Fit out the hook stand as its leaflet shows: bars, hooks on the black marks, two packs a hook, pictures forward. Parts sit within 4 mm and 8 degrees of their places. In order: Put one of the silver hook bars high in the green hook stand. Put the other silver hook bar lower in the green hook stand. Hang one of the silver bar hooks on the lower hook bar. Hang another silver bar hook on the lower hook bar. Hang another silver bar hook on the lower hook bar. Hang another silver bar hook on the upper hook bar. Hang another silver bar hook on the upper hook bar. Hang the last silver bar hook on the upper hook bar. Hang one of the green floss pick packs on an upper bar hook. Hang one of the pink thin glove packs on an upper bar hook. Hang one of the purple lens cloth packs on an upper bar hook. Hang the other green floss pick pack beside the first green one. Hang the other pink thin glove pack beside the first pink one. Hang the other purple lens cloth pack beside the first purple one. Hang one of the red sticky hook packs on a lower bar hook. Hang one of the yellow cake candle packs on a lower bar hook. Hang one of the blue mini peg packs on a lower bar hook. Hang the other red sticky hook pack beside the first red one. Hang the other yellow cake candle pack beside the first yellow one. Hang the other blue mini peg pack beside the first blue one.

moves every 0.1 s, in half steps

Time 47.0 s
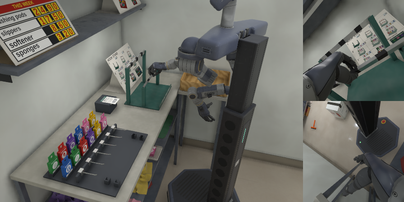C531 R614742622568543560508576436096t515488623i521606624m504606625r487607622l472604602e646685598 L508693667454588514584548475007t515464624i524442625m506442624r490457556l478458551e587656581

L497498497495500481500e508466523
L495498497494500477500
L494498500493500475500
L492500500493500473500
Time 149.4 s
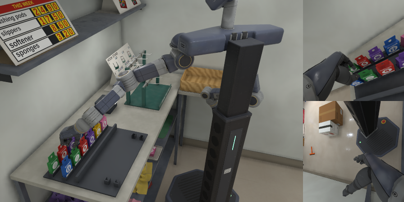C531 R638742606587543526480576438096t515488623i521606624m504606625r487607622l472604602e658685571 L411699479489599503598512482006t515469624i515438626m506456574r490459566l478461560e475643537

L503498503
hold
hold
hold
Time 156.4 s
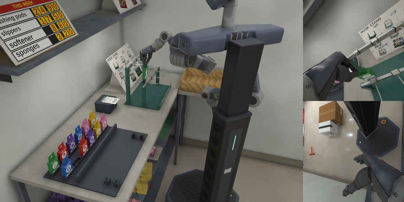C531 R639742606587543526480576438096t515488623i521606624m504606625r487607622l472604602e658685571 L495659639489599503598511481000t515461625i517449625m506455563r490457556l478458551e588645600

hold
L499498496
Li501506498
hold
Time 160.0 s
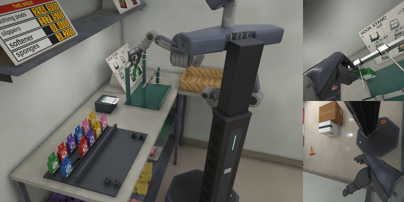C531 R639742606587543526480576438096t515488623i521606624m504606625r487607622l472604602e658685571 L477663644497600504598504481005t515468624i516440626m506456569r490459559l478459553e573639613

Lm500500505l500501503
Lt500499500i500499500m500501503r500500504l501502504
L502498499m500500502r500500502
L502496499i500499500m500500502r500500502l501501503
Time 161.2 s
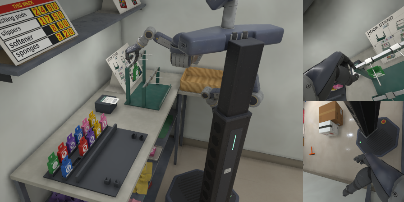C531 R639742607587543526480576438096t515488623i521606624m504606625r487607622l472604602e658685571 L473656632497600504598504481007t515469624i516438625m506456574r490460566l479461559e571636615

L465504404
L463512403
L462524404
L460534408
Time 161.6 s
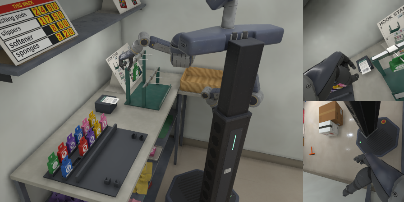C531 R639742606587543526480576438096t515488623i521606624m504606625r487607622l472604602e658685571 L464660611497600505598504481007t515469624i516438625m506456574r490460566l479461559e562636618

L457542411
L458546412e431514505
L459552417
L460556421500500500500
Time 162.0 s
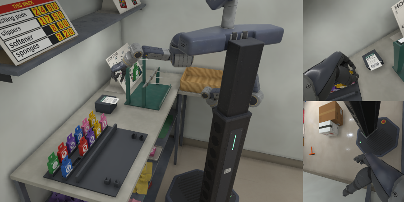C531 R638742606587543526480576438096t515488623i521606624m504606625r487607622l472604602e658685571 L455671592497600504598504481007t515469624i516438625m506456574r490460566l479461559e547640619

L459558422
L457558424500500503500
L459558422e437536477
L462556423499498506500e439534470
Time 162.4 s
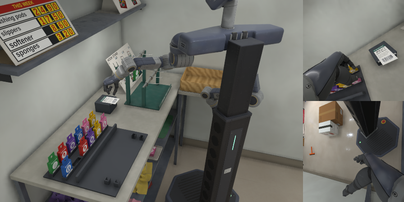C531 R638742606587543526480576438096t515488623i521606624m504606625r487607622l472604602e658685571 L445684575496600504598505481007t515469624i516437625m506456574r490460566l479461559e531648614

L460554421498498507500e442536465
L460552421498498507500
L464546426499498508500
L469540432499500508500
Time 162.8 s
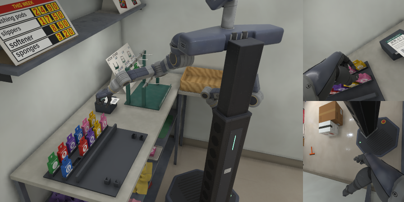C531 R638742606587543526480576438096t515488623i521606624m504606625r487607622l472604602e658685571 L436696559491600503598510482007t515469624i516437625m506456574r490460566l479461559e518656605

L479530447499500506500
L486518465
L493508482500498503500
L501502494e498496501
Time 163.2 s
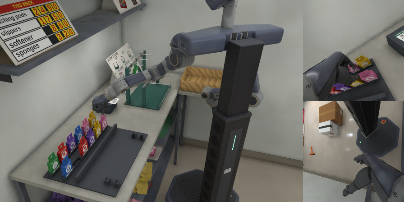C531 R638742606587543526480576438096t515488623i521606624m504606625r487607622l472604602e658685571 L433700552489599503598512482007t515469624i516437625m506456574r490460566l479461559e513659600

hold
hold
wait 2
L503496500
hold
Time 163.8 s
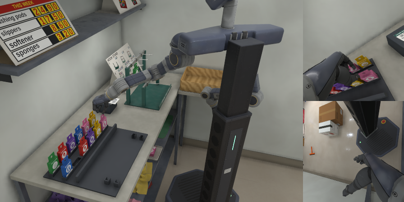C531 R638742606587543526480576438096t515488623i521606624m504606625r487607622l472604602e658685571 L433700552488599503598512482007t515469624i516437625m506456574r490460566l479461559e513659600

hold
hold
L504512499
L504526499
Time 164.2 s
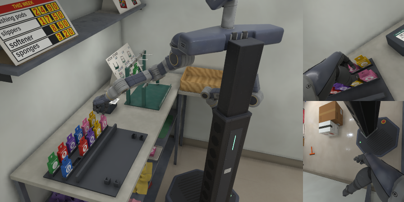C531 R638742606587543526480576438096t515488623i521606624m504606625r487607622l472604602e658685571 L433702552488599503598512482007t515469624i516437625m506456574r490460566l479461559e514659600

L504530499
L503526497
L502516499
hold
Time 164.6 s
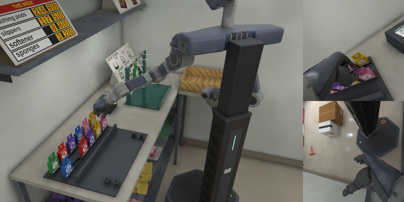C531 R638742606587543526480576438096t515488623i521606624m504606625r487607622l472604602e658685571 L433706552488599503598512482007t515469624i516437625m506456574r490460566l479461559e515662599

hold
Lt500496500i500504500
Lt500495500i500505500
Lt500495500i500505500
Lt500496500i501505500
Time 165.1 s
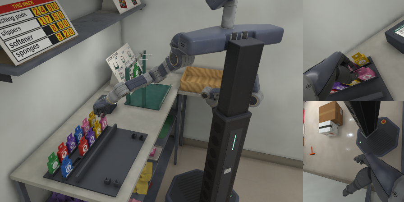C531 R638742606587543526480576438096t515488623i521606624m504606625r487607622l472604602e658685571 L433706552488599503598512482001t515465624i516442626m506456574r490460566l479461559e515662599

Lt500496500i501505500
Lt500496500i501505500
Lt500496500i500505500
hold
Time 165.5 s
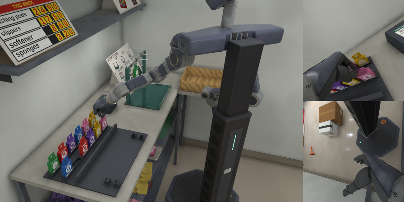C531 R638742606587543526480576438096t515488623i521606624m504606625r487607622l472604602e658685571 L433706552488599503598512482000t515461625i517446626m506456574r490460566l479461559e515662599

Lt500496499i500505498r500500499
Lt501492497i502508497m500500497r500500497l500499498
Lt501491496i501507497l501500497
Lt501490496i501505498m500500497r500500497l501499497
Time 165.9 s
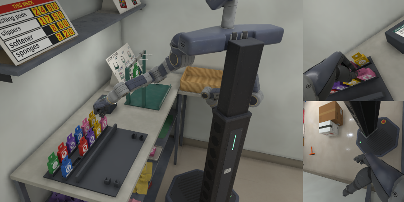C531 R638742606587543526480576438096t515488623i521606624m504606625r487607622l472604602e658685571 L433706552488599503598512482000t515462625i517450625m506456572r490460564l479461557e515661599

Lt501490497m500500497r500500497l501499498
Lm500500497r500500497l500500498
Li501504498m500500497r500500497l500500498
L503496500
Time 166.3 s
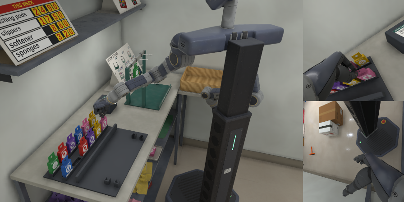C531 R638742606587543526480576438096t515488623i521606624m504606625r487607622l472604602e658685571 L433706552488599503598512482000t515462625i517450625m506456568r490460560l479461554e515661599

L503482500i500504498m500500497r500499497l500499498
L502462499e489484509
L502440499e481476511
L503420500m500499498r500499498l500499499e479470512
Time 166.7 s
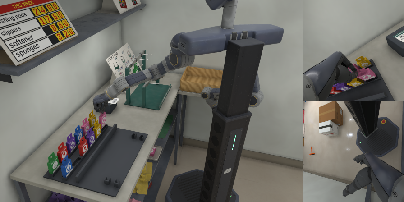C531 R638742606587543526480576438096t515488623i521606624m504606625r487607622l472604602e658685571 L433696552488599503598512482000t515462625i517450625m506456565r490459558l479460552e513658601

L508406506e479464515
L514400514e484460521
L527404527i501503498m500499499r499499499l500499499e502462527
L543414539e523466533
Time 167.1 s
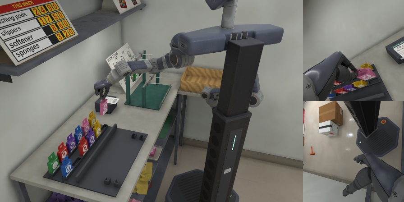C531 R638742606587543526481576438096t515488623i521606624m504606625r487607622l472604602e658685571 L436678556488599503598512482000t515462625i517450625m506455564r490458556l478459551e511650605

L561434551e550478539
L574454558e576490538
L582468561e596496534
L584476563e611500527
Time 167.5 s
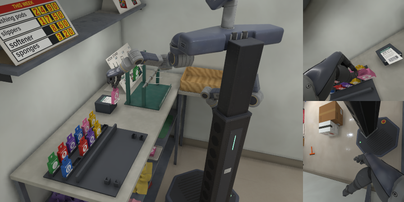C531 R638742606587543526480576438096t515488623i521606624m504606625r487607622l472604602e658685571 L454666570488599503598512482000t515462625i517450625m506455563r490457556l478458551e527647614

L584480566e625502516
L582484567e635504502
L579486570e639504486
L576486572e638504468
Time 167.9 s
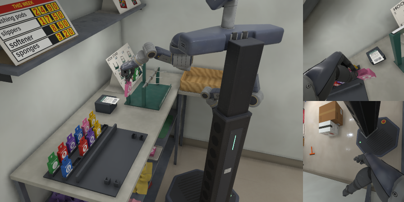C531 R638742606587543526480576438096t515488623i521606624m504606625r487607622l472604602e658685571 L470663584488599503598512482000t515462625i517450625m506455563r490457556l478458551e557648614

L573484575e629502455
L570484577e614502446
L567486580t502490496i500503498e596502443
L562486584e576500447
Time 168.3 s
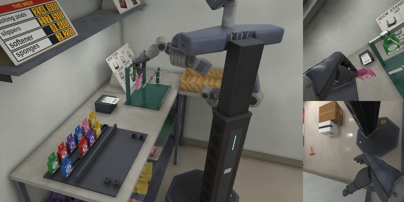C531 R639742606587543526480576438096t515488623i521606624m504606625r487607622l472604602e658685571 L487659604488599503598512482000t515462624i517450625m506455563r490457556l478458551e583649602

L557486588
L553486591
L547486594
L541488593
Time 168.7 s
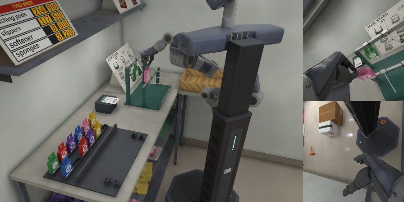C531 R639742607587543526480576438096t515488623i521606624m504606625r487607622l472604602e658685571 L499656625488599502598512482000t515462624i517450625m506455563r490457556l478458551e592649595

L535490596e506482508
L529492598e497476518
L521494603e486478527
L512500602e477482532
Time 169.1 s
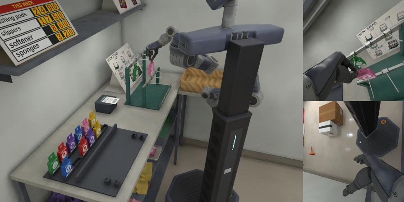C531 R639742607586543526480576438096t515488623i521606624m504606625r487607622l472604602e658685571 L505655648488599502598512483000t515462624i517450625m506455563r490457556l478458551e591644598

L502510592e473484533
L493518579e470490530
L488524551e475498520
L486526527
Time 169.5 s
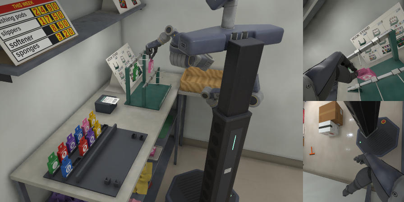C531 R639742607586543526480576438096t515488623i521606624m504606625r487607622l472604602e658685571 L503659663489599502598512483000t515462624i517450625m506455563r490457556l478458551e585642605

L492516509
L497504500
hold
hold
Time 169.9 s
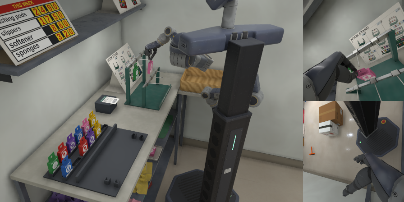C531 R639742606586543526480576438096t515488623i521606624m504606625r487607622l472604602e658685571 L502661664489599502598512482000t515462624i517450625m506455563r490457556l478458551e584643605

hold
hold
L498500494
hold
hold
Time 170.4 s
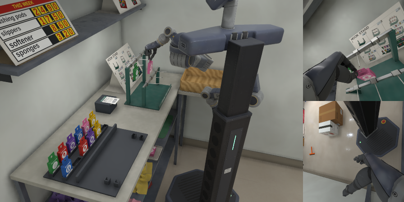C531 R639742607587543526480576438096t515488623i521606624m504606625r487607622l472604602e658685571 L502661664489599502598512482000t515462624i517450625m506455563r490457556l478458551e584643605

hold
L493500501502498496500
L484500503502496493500
L484500503501496494500
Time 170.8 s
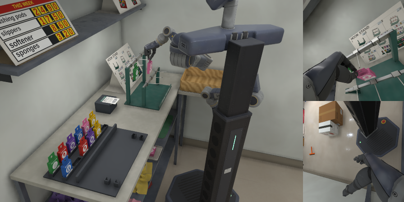C531 R639742606586543526480576438096t515488623i521606624m504606625r487607622l472604602e658685571 L501661665491600503598509484000t515462624i517450625m506455563r490457556l478458551e583642607

L486500502501498494500
L486500502
L484502503
L481504503
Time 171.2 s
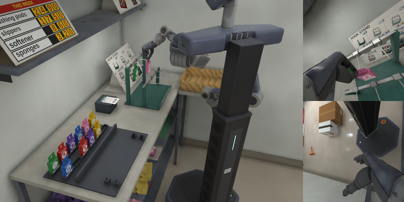C531 R639742607586543526480576438096t515488623i521606624m504606625r487607622l472604602e658685571 L497661666494600503599507485000t515462624i517450625m506455563r490457556l478458551e580640609

L477506504
L468504506
L462502508
L459500511
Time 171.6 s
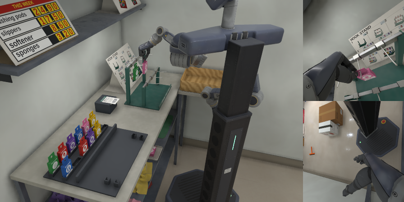C531 R639742607586543526480576438096t515488623i521606624m504606625r487607622l472604602e658685571 L491663667494600503599507485000t515462624i517450625m506455563r490457556l478458551e575640612

L461500509
L473502505500502500500
L486504502
L494502499502502499500e495494504
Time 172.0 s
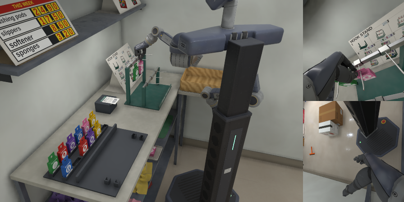C531 R638742607587543526480576438096t515488623i521606624m504606625r487607622l472604602e658685571 L484663669494600503599506484000t515462624i517450625m506455563r490457556l478458551e570639614

Le501492502
hold
hold
L502498499
hold
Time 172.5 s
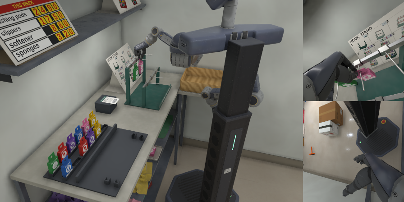C531 R639742606587543526480576438096t515488623i521606624m504606625r487607622l472604602e658685571 L484663670494600503598506483000t515462624i517450625m506455563r490457556l478458551e570638615

L503498497
Lt501492497i500502499
Lt500497499i500501500
Lt500501500i500499500
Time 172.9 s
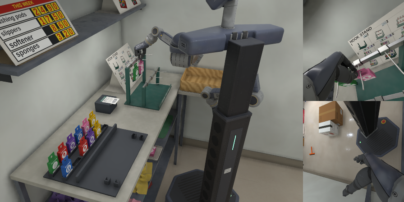C531 R639742606587543526480576438096t515488623i521606624m504606625r487607622l472604602e658685571 L485663670494600503598506483000t515463624i517450625m506455563r490457556l478458551e571638614

Lt500502500i499498501
Lt500503500i499497501
Lt500503500i499495501
Lt500506500i498489500m500501505r500500503l501502502
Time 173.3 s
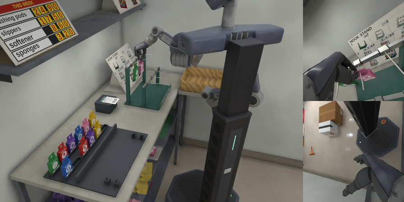C531 R639742607587543526480576438096t515488623i521606624m504606625r487607622l472604602e658685571 L485663670494600503598506483000t515466624i516447626m506455563r490457556l478458551e571638614

Lt500503500i499492500m500502507r500501504l500501503
Lt500499500m500502507r500502507l501502506
Lm500501505r500501504l500501503
Li500498500m500501503r500499504l501502503
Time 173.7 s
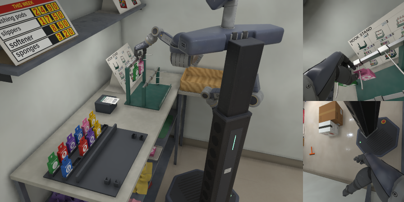C531 R639742606586543526480576438096t515488623i521606624m504606625r487607622l472604602e658685571 L485663670494600503598506483004t515467624i516440626m507457572r490459562l478460556e571638614

L499498498m500500502r500500502l501501503
L499496498m500499502r500500502
L500490497
L500484497r500501501
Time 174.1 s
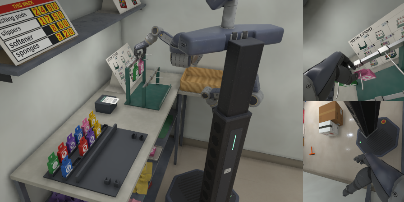C531 R639742607587543526480576438096t515488623i521606624m504606625r487607622l472604602e658685571 L485662670494600503598506483004t515467624i516440626m507456574r490459565l479461559e570637615

L500476497r500501501
L498472491l500500501
L492472475r500500501
L483474454t500502500i499499500
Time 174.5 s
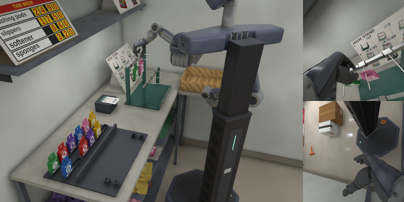C531 R639742607587543526480576438096t515488623i521606624m504606625r487607622l472604602e658685571 L483656666494600503598506483004t515467624i516439626m507456574r490460566l479461560e570635615

L473476434
L466478416i500499500e504490502
L462482404
L461484400
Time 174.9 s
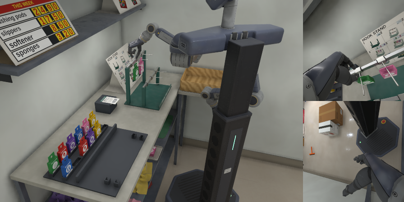C531 R639742606587543526480576438096t515488623i521606624m504606625r487607622l472604602e658685571 L476652647494600504598506483007t515469624i516438626m507456574r490460566l479461560e571634616

L458490400
L458498400e479496509
L457506398e471492512
L456512401e462494514
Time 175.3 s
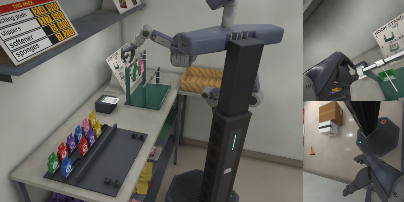C531 R639742606587543526480576438096t515488623i521606624m504606625r487607622l472604602e658685571 L466652625494600504598506483007t515469624i516438626m507456574r490460566l479461560e566633618

L458518402e456500513
L459524401497500500500e448504512
L459528404e441506510
L460534406e435510507
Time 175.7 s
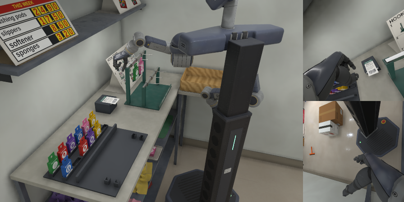C531 R638742606587543526480576438096t515488623i521606624m504606625r487607622l472604602e658685571 L457658604495600503598506483007t515469624i516438626m507456574r490460566l479461560e554633620

L462538407e429512502
L462540407
L462542407
L463546409
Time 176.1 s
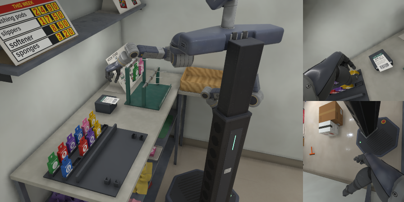C531 R638742606587543526480576438096t515488623i521606624m504606625r487607622l472604602e658685571 L448668584495600503598506483007t515469624i516438626m507456574r490460566l479461560e537636620

L464546410
L466546409e417522473
L467546410e418520464
L467546410e420522457
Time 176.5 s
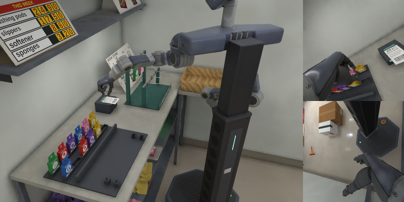C531 R638742606587543526480576438096t515488623i521606624m504606625r487607622l472604602e658685571 L439678564495600503598506483007t515469624i516438626m507456574r490460566l479461560e517641613

L468546409500500503500
L468544409
L469542406500500503500
L469540406501500504500e436520433
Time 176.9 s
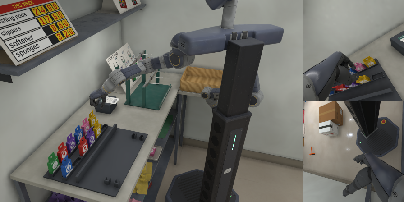C531 R638742606587543526480576438096t515488623i521606624m504606625r487607622l472604602e658685571 L432689543493600503598507483007t515469624i516438626m507456574r490460566l479461560e501647600

L469538406499500506500e440514431
L472536407499500506500e447514427
L474532412499500506500e455512428
L477526420e462510430
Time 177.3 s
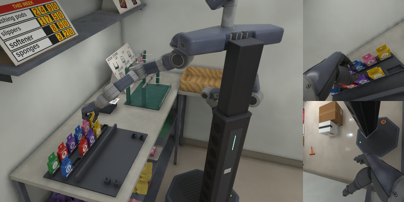C531 R638742606587543526480576438096t515488623i521606624m504606625r487607622l472604602e658685571 L425697523490599503598510482007t515469624i516438626m507456574r490460566l479461560e488650584

L483520439498500504500e474508446
L489514459e485504466
L496506480
hold
